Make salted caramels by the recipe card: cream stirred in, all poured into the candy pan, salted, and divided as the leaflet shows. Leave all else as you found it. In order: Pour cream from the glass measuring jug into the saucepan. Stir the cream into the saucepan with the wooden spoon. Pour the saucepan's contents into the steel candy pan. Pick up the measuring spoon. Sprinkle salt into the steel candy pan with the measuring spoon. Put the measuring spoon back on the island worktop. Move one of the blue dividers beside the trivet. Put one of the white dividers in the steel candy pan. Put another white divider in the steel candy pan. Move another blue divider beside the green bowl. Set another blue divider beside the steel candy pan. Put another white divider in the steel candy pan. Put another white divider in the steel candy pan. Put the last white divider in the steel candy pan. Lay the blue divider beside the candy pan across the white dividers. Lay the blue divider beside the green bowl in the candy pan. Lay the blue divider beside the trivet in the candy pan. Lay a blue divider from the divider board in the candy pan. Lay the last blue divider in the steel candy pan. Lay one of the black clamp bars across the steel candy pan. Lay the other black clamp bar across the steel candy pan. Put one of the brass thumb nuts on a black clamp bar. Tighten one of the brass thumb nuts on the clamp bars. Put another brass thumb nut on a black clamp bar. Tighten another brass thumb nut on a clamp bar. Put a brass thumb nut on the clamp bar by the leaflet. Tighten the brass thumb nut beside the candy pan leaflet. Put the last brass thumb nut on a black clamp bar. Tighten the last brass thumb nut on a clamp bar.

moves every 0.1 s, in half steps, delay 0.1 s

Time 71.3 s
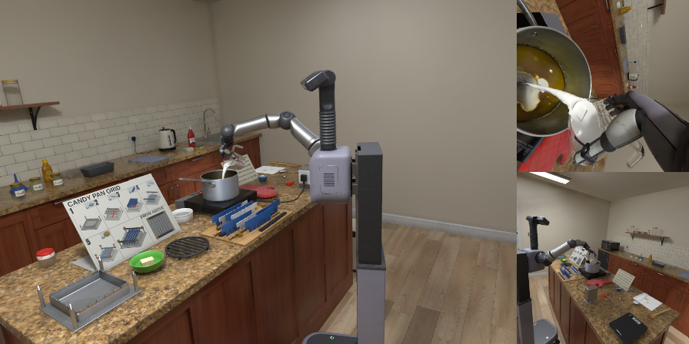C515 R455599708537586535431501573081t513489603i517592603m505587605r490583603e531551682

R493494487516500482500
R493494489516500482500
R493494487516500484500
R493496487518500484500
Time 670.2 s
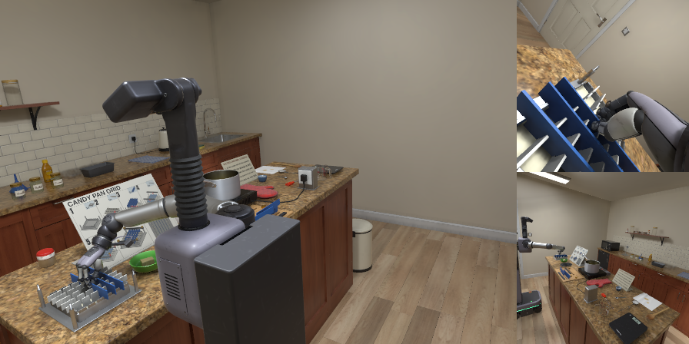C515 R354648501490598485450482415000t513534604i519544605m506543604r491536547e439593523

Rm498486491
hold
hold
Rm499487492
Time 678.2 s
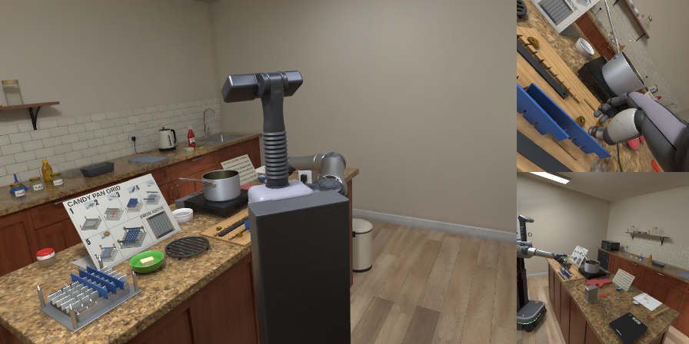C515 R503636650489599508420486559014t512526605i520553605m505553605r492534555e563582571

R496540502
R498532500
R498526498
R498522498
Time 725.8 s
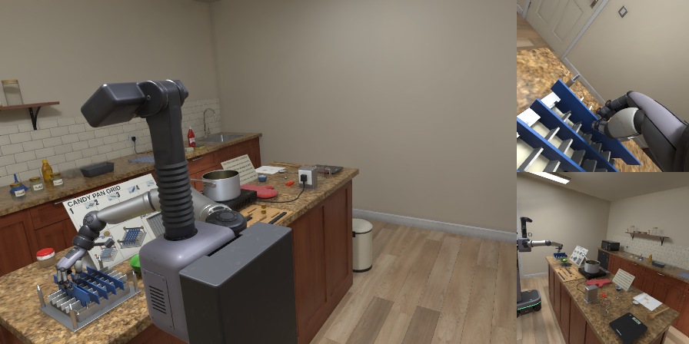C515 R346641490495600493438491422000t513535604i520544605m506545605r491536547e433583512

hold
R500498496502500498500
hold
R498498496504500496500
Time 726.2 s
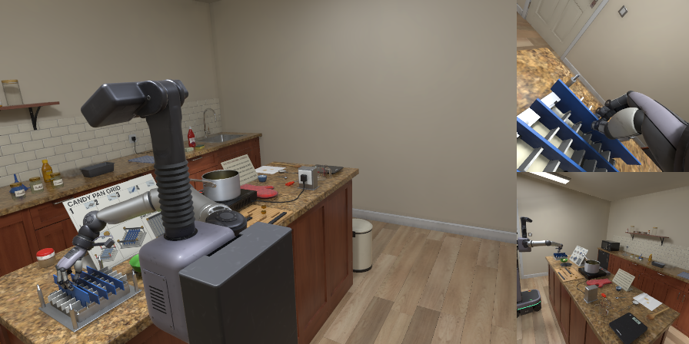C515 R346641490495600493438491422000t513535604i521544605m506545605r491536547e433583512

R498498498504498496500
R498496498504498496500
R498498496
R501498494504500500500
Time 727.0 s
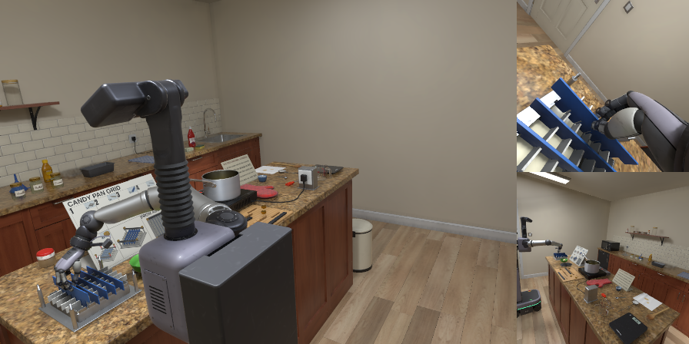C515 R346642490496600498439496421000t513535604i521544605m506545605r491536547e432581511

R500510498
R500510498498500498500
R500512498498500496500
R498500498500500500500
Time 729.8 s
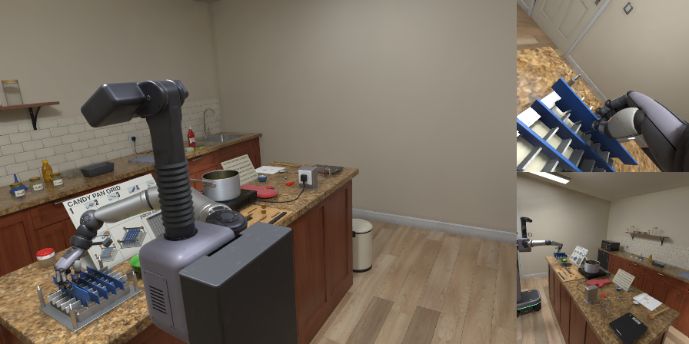C515 R346641490497600497439496421000t513535604i521544605m506545605r491536547e431581511

hold
hold
hold
hold
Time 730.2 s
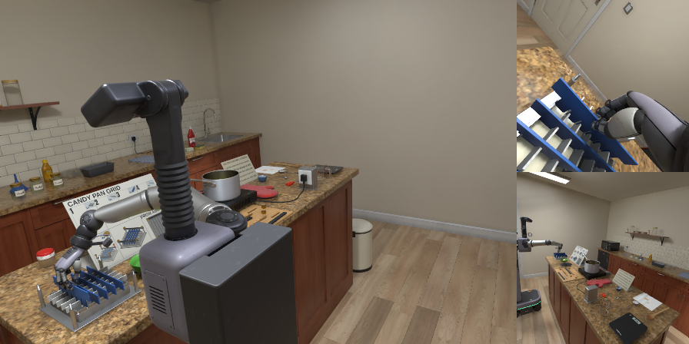C515 R346641490497600497439496421000t513535604i521544605m506545605r491536547e431581511

R500498498502500502500
R498500498
R498500500502500504500
R498500500502500504500
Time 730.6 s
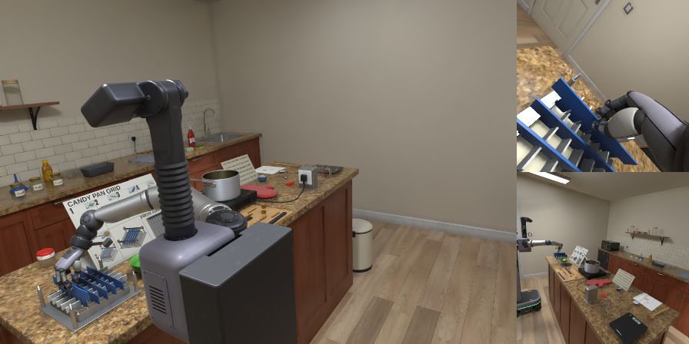C515 R346641490496600497439496421000t513535604i521544605m506545605r491536547e432581511

R502498498503500506500
R505500494505500507500
R505502494505500507500
R502506496
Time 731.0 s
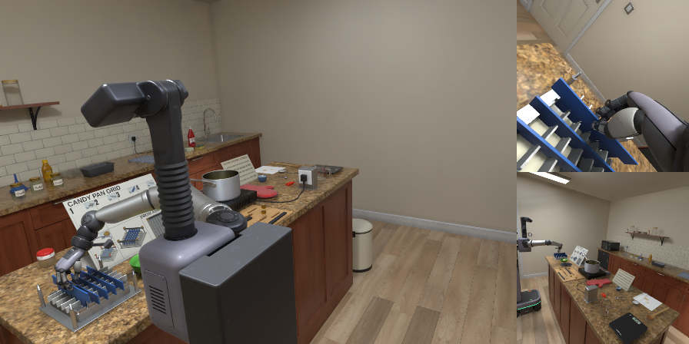C515 R346641490493600499439495421000t513535604i521544605m506545605r491536547e433581512

R500508498
R500510498
R500508498498500498500
R498506498498500496500
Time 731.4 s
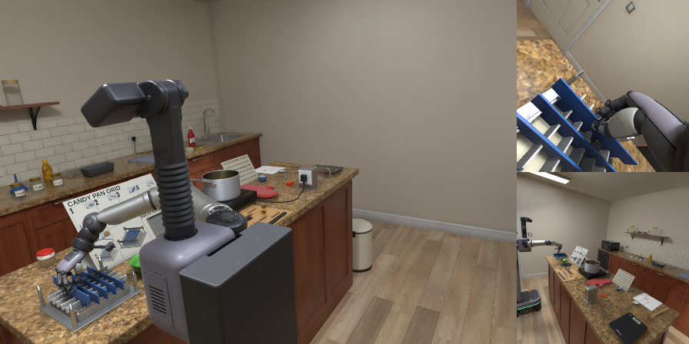C515 R346643490491600500439495421000t513535604i521544605m506545605r491536547e433581512

R498504498496500496500
R498506498
R500508498498500498500
R500508498
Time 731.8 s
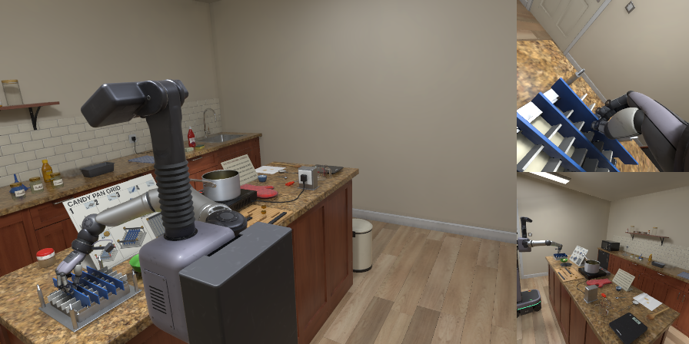C515 R346645490493600498439495421000t513535604i521544605m506545605r491536547e432582512

R500508498
R500508498
R500510498
R500508498t506531481i495484492
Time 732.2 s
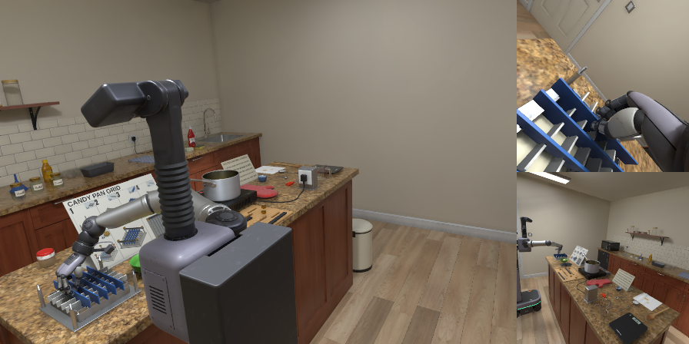C515 R346646490494600498439495421000t513535604i521544605m506545605r491536547e431583512

R502506496
hold
hold
hold
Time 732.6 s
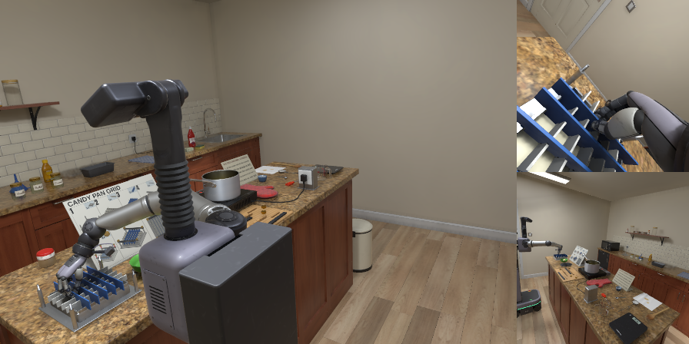C515 R346648490494600498439495421000t513535604i520544605m506545605r491536547e431584512

hold
hold
hold
hold
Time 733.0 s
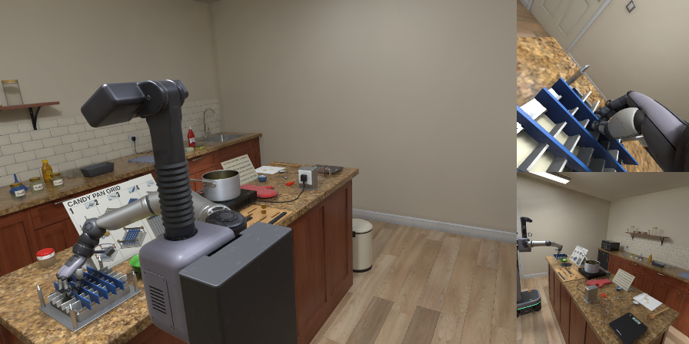C515 R346648490494600498439495421000t513535604i520544605m506545605r491536547e431584512

hold
hold
hold
hold
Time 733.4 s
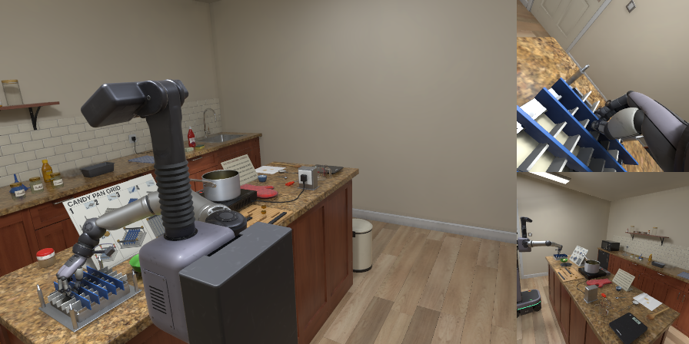C515 R346648490494600498439495421000t513535604i520544605m506545605r491536547e431584512

hold
hold
hold
hold
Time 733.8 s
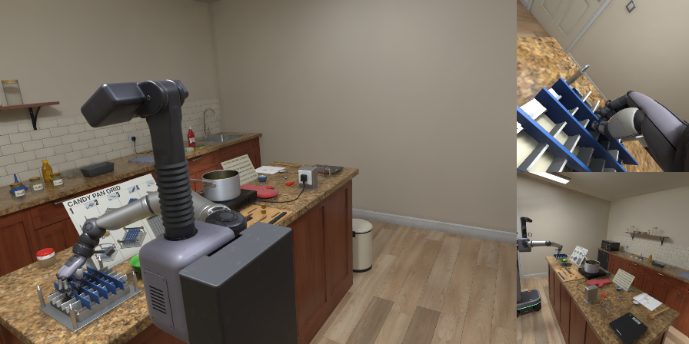C515 R346648490494600498439495421000t513535604i520544605m506545605r491536547e431584512

hold
hold
hold
hold
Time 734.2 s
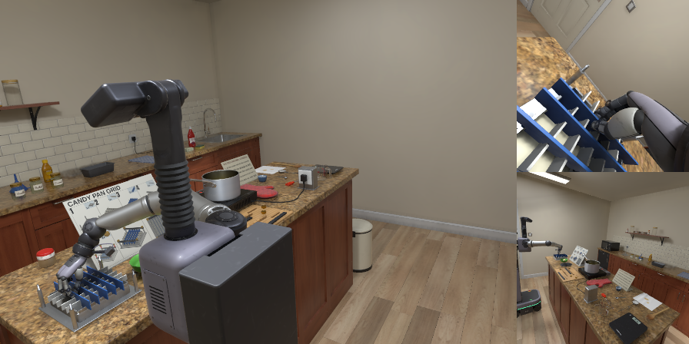C515 R346648490494600498439495421000t513535604i520544605m506545605r491536547e431584512

R500500498t503518492i498491496m499491495
Rt500502500i500499500m500499500
Rt500499500i500501500m500501500
Rt500498500i500503500m500503500
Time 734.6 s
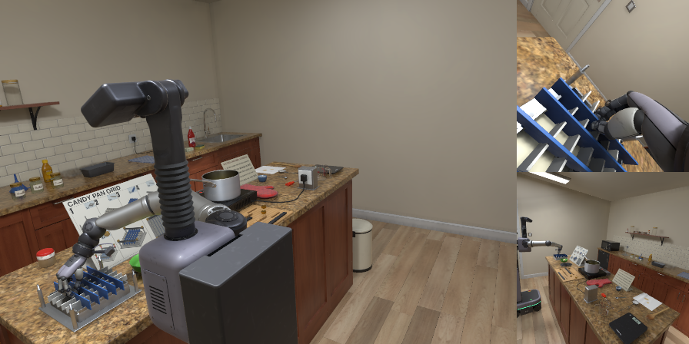C515 R346648490494600498439495421000t513534604i521545605m506545605r491536547e431584512

R500500498t500497499i500504499m500504499
Ri500503500m500503500
Rm500501500
hold
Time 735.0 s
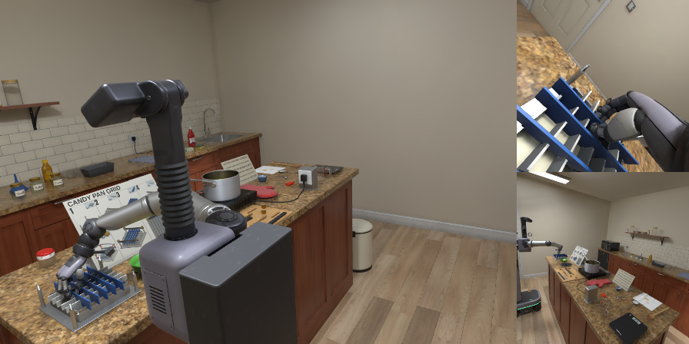C515 R346648490494600498439495421005t513531604i520548605m506549605r491536547e431584512

hold
hold
R500494498
R500484498
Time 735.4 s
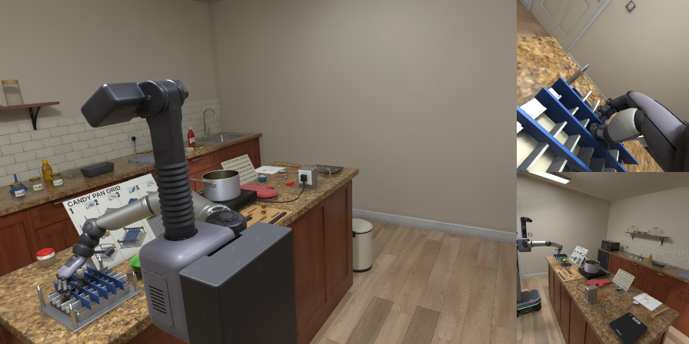C515 R346648490494600498439495421006t513530604i520549605m506549605r491536547e431584512

R500466496r500499503
R500444496t500499500m499500500r500499504
R500422496r500499504
R500408498r501499504
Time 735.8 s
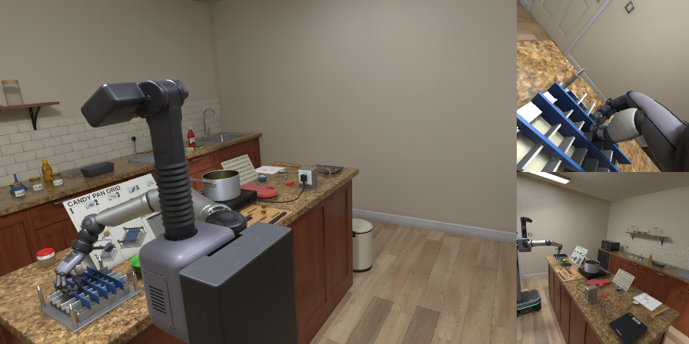C515 R346643490494600498439495421006t513530604i520549605m506549605r491536550e432581512

R500418498r501499504
R500448498
Rr500499502
hold
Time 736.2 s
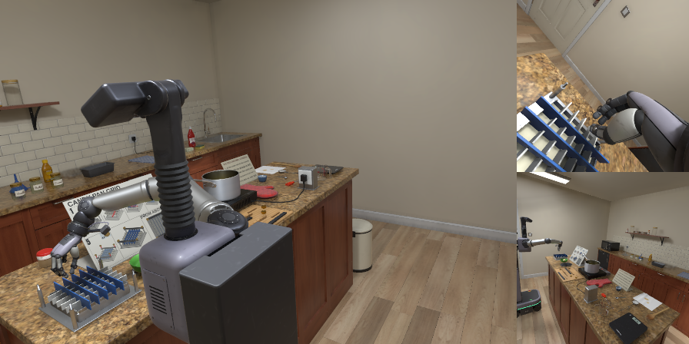C515 R346629490494600498439495421007t513529604i520549605m505549605r492534554e433575511

hold
hold
hold
hold
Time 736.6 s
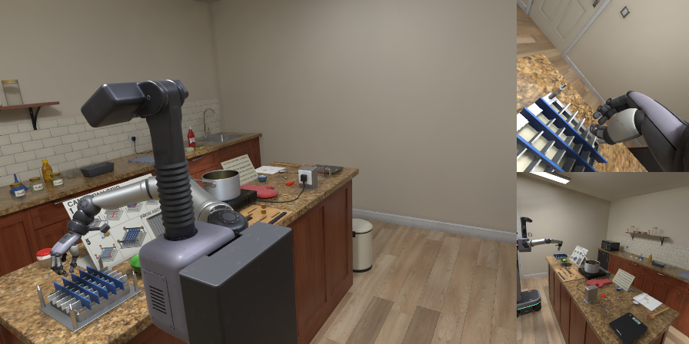C515 R345629490494600498439495421007t513529604i520549605m505549605r492534555e433574511

B501497495
B502488482
B503476466
B504465451
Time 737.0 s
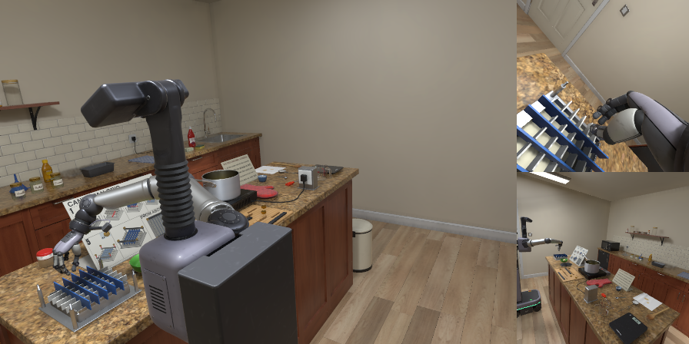C515 R347629493494600499438496422007t513529604i520549605m505549605r492534555e436574513

B504457440
B504454434
B504454434
B504457439
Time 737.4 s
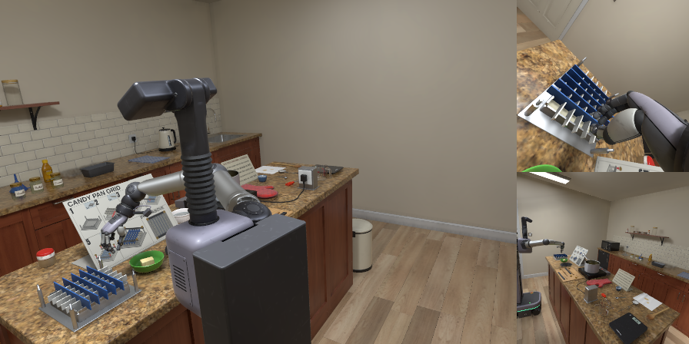C515 R373629528494600499425495434007t513529604i520549605m505549605r492534555e463574531

B504464448
B503474462
B502486479
B502494490
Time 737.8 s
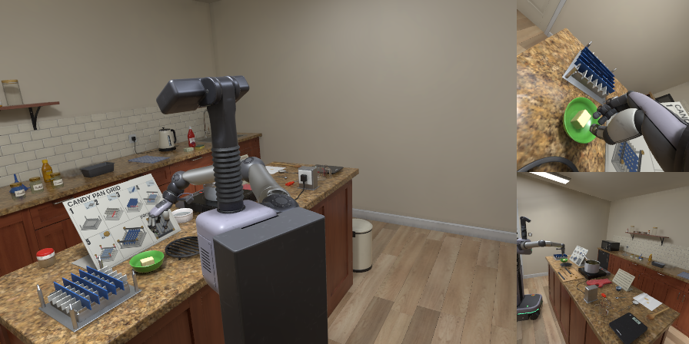C515 R401629555493600500416494446007t513529604i520549605m505549605r492534555e489574544

B505491484
B510480468
B516469452
B519461441
